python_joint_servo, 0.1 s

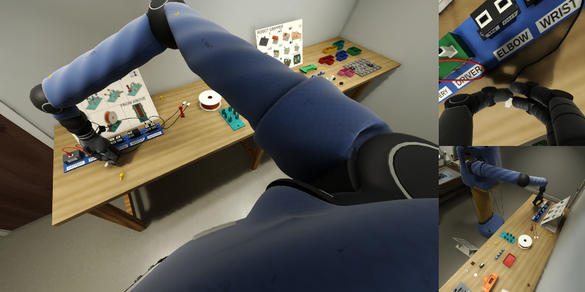R joints 95 -1 -112 84 -65 9 -56, 720 215 878, -5 5 -100, -61 -79 -1, 0, tips 0 -14 159, 15 6 158, -15 11 161. Torso joints 754. Base. Camera 121 -38 1559, 50 -29 -82, -50 -87 0
arm.servo_j([1.653, -0.018, -1.963, 1.472, -1.141, 0.166, -0.986])
arm.gripper.move(0.000)
arm.move_thumb(0.000, -0.014, 0.159)
arm.move_index(0.015, 0.006, 0.158)
arm.move_middle(-0.015, 0.011, 0.161)
torso.move(0.754)
base.move(0.000, 0.000, 0.000)

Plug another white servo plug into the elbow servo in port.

arm.servo_j([1.658, -0.021, -1.960, 1.468, -1.149, 0.175, -0.987])
arm.move_thumb(0.000, -0.010, 0.157)
arm.move_index(0.015, 0.006, 0.159)
arm.move_middle(-0.015, 0.005, 0.159)
